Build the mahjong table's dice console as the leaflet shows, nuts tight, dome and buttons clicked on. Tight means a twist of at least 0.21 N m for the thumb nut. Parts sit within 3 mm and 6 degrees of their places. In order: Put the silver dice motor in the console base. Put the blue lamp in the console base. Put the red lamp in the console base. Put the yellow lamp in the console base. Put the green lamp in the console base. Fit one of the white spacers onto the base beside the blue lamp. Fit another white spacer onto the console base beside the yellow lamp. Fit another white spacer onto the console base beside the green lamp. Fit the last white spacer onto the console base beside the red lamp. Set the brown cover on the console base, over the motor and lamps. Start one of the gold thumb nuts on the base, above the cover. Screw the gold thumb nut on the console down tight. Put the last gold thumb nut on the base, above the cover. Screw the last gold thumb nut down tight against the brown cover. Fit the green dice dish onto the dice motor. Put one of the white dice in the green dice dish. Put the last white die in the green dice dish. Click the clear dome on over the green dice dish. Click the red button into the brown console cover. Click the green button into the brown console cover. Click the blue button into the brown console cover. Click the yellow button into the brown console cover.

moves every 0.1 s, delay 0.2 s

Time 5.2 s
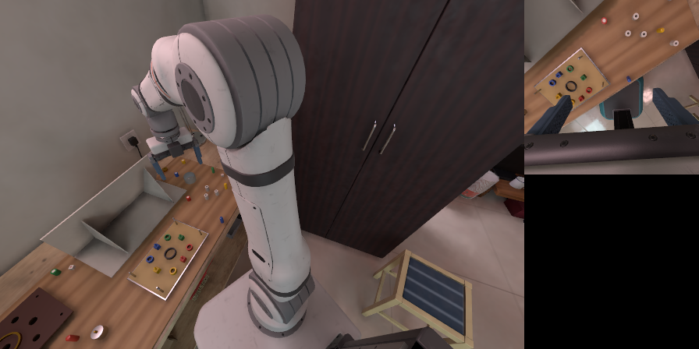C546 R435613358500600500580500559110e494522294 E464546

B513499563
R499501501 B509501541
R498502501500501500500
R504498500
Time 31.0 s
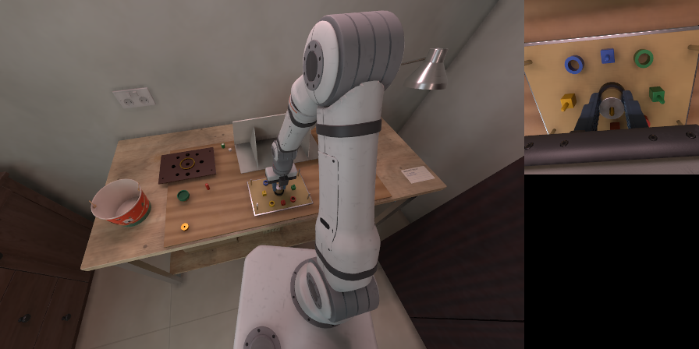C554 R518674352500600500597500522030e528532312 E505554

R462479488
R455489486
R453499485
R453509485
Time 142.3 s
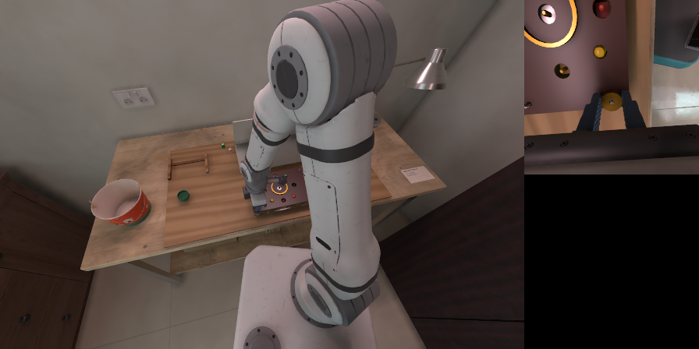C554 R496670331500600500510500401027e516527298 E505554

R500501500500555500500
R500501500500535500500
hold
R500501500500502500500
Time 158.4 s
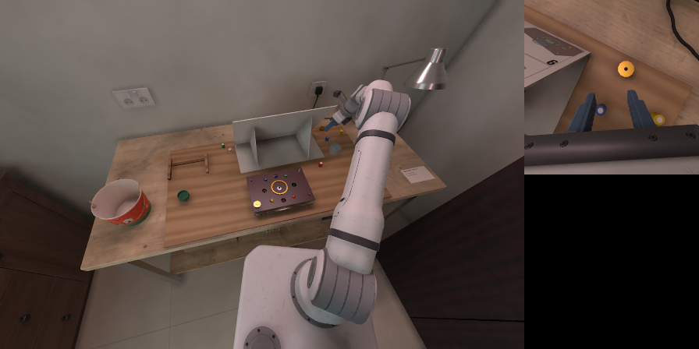C554 R587668440473593527572501570042e572579347 E505554

hold
R500499502501500500500
hold
hold
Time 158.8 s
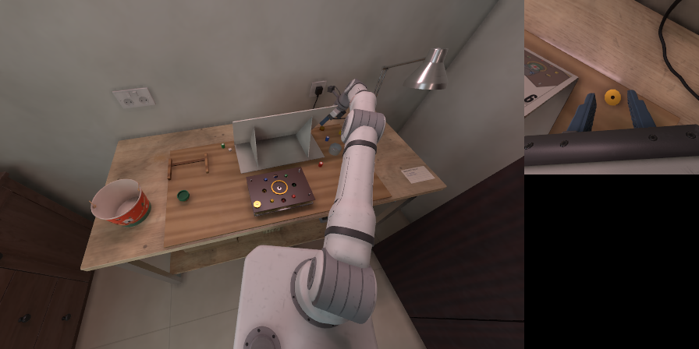C554 R583670453471592526568501573042e571594352 E505554

R500511500
R501522499
R501526499
R501522500
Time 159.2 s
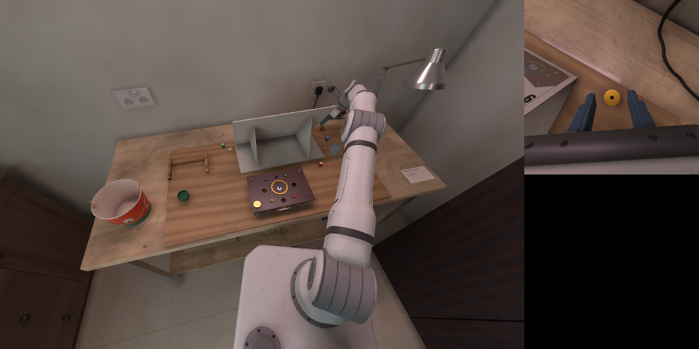C554 R583671454472592526568500573042e571595353 E505554

R500512500
hold
hold
hold
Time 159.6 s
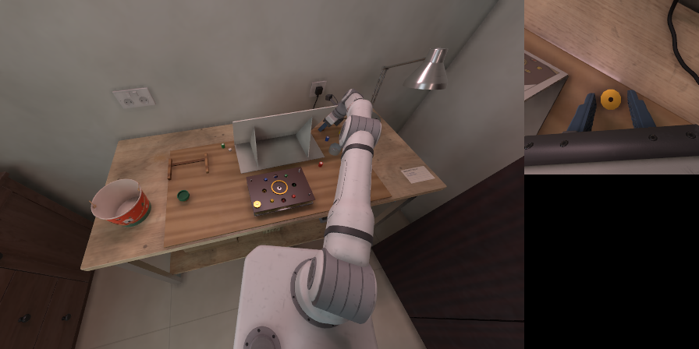C554 R584681453471592526568500573042e572600353 E505554

R500500500500500500460
R500500500500500500460
R500500499500500500460
R500499499500500500460
R500499500
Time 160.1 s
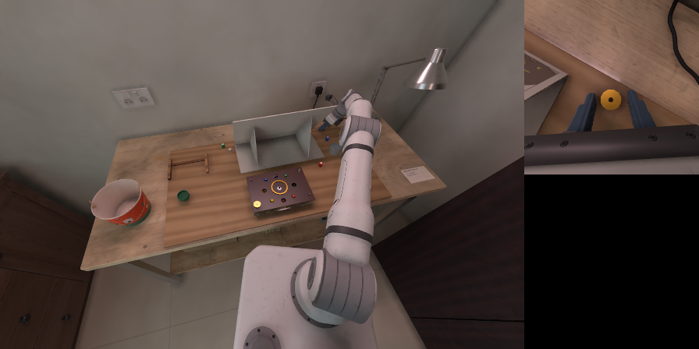C554 R584681453471592526568500573040e572600353 E505554

hold
R500498499
R501486493
R503473486500499500500
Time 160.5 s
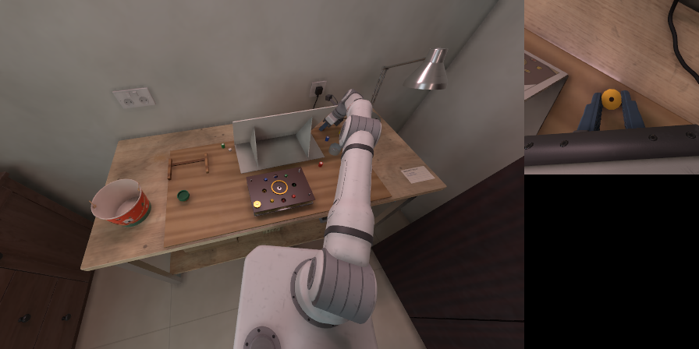C554 R584681453471592526568500573025e572600353 E505554

R505467472500497500500
R505469459500497500500
R502472452500496500500
R499476449500495500500
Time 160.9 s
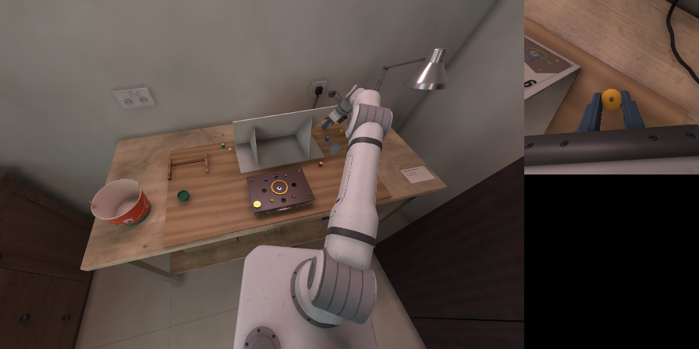C554 R585672447471592526566500575025e572585349 E505554

R493480449499495500500
R487482449499495500500
R480484450499494500500
R475487452499494500500
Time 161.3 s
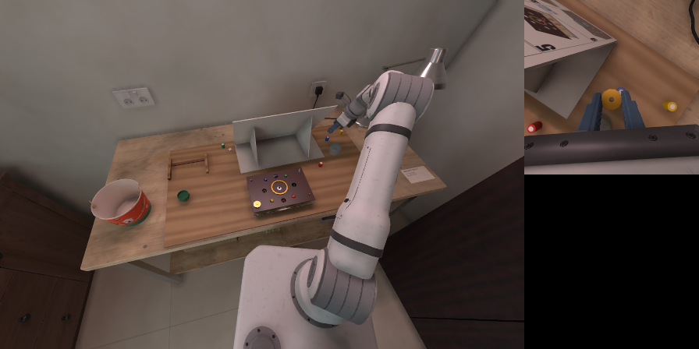C554 R584661425470592525562499579025e571560336 E505554

R469490455499494500500
R465492457500494500500
R462495459500494500500
R461497460499494501500
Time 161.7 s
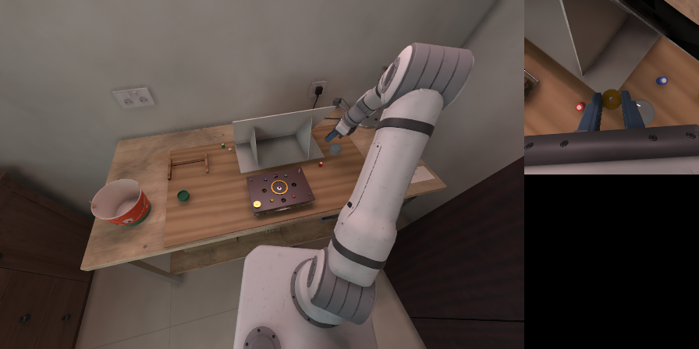C554 R574655405468592522555499583025e565543324 E505554

R460499461499495501500
R460501462500495500500
R460506463500496500500
R464512466499497500500
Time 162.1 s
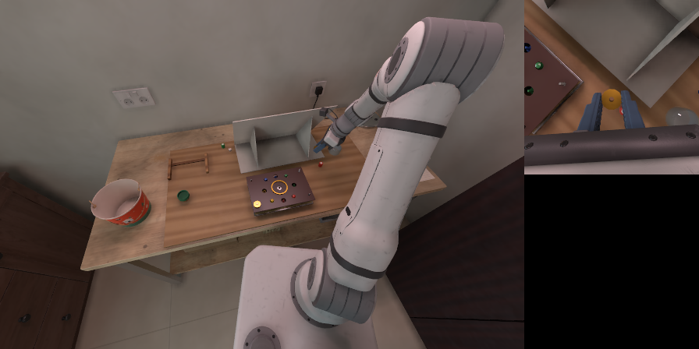C554 R557654387466592519548500588025e557533313 E505554

R475518477499498500500
R487521488500498501500
R495516496500499501500
R499507499
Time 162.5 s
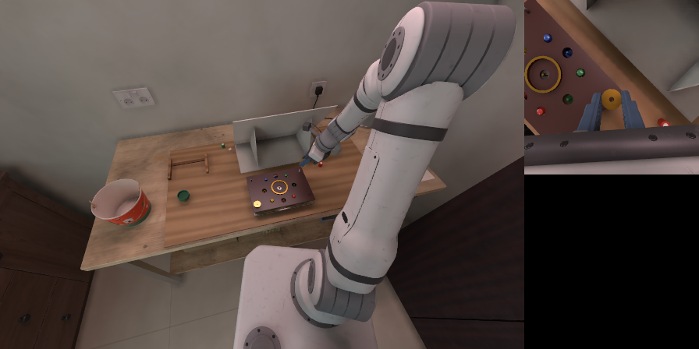C554 R542658373466592517544500590025e551529309 E505554

R500502500
hold
hold
hold
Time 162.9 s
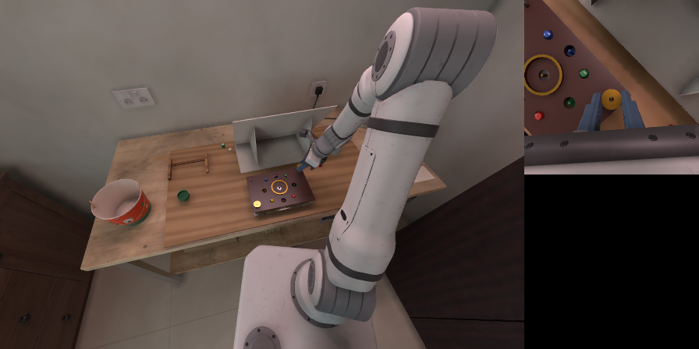C554 R541663372465592517543500590025e551531312 E505554

R500501500
R501503500
R501505500
R500507500
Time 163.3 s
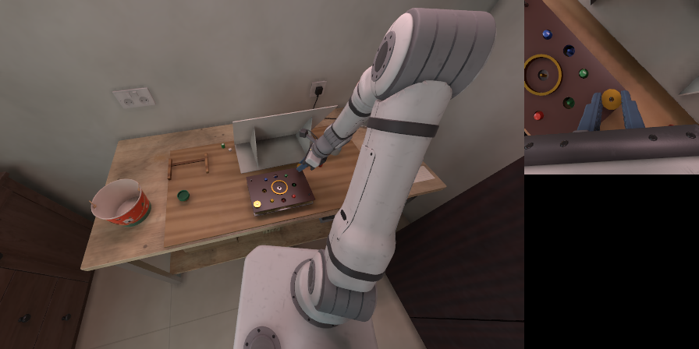C554 R541663372465592517543500590025e551531312 E505554

R500510500
R500512500
R500508500
hold
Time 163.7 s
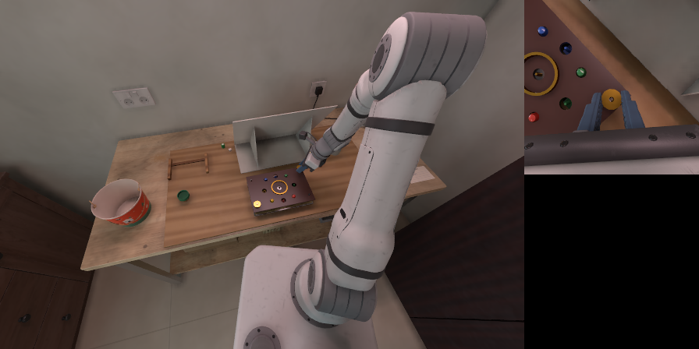C554 R541667372465592517543500590025e551533314 E505554

hold
R500502500500500500511
hold
hold
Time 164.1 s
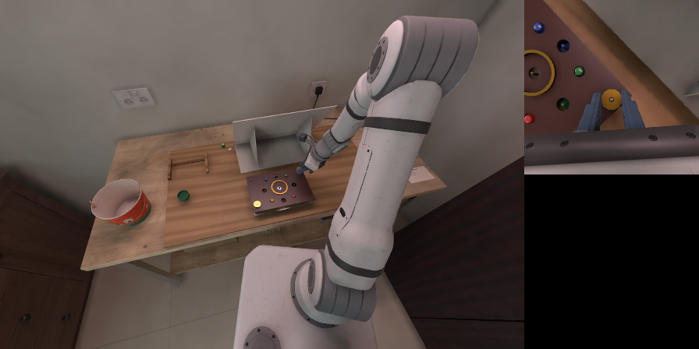C554 R541668372465592517543500590025e552534316 E505554

hold
R500499499498500496500
R500500499495500490500
R500501499493500486500
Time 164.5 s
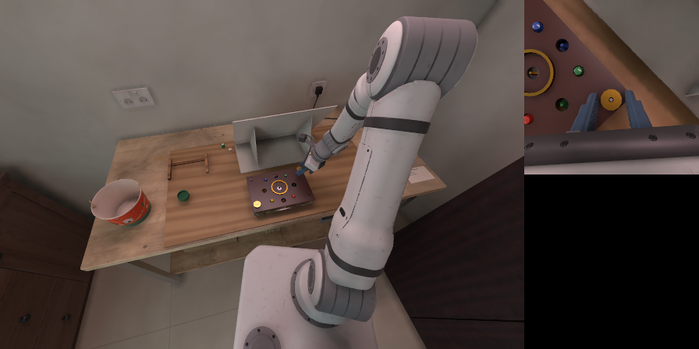C554 R541669372465592517543500590036e552534316 E505554

R500501499493500484500
R501501499492500484500
R501500500492500484500
R501500500495487486500
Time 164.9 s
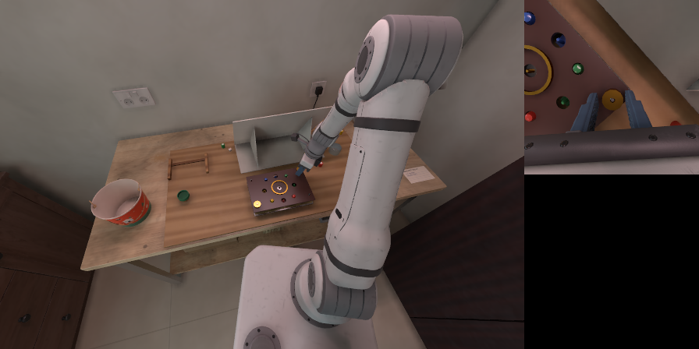C554 R541669371482598508543500590036e546533316 E505554

R501500500499464493500
R501500499500448498500
R501500499500443500500
R500500500500442500500
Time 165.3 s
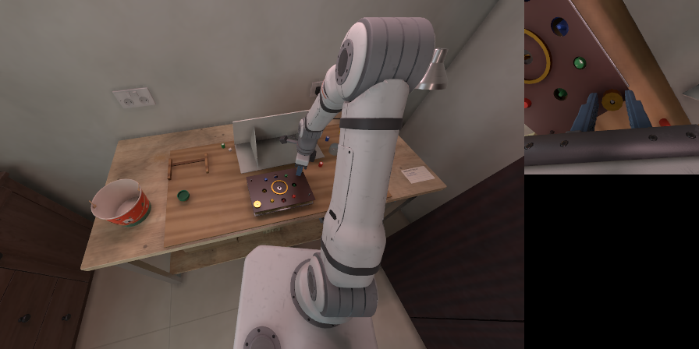C554 R541669372500600500519500598036e541534318 E505554

R500500500500442500500
R500500500500442500500
R500499500500442500500
R500499500500455500500
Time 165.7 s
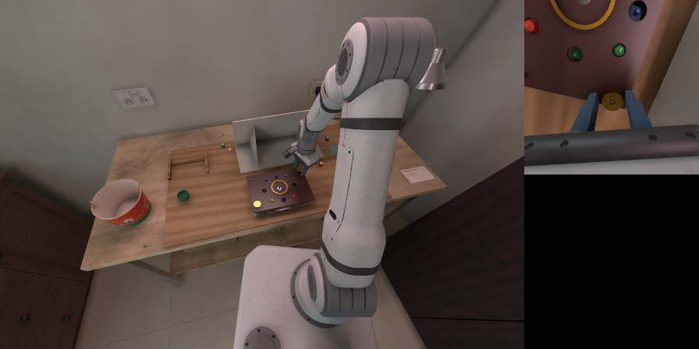C554 R541669371500600500437500578036e541534318 E505554

R500500500500478500500
hold
R500500500
hold
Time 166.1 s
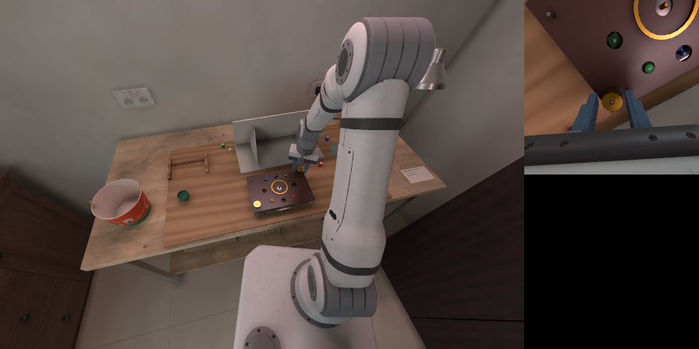C554 R541669372500600500403500526036e541534318 E505554

R500499500500500500464
hold
R500500500
hold
hold
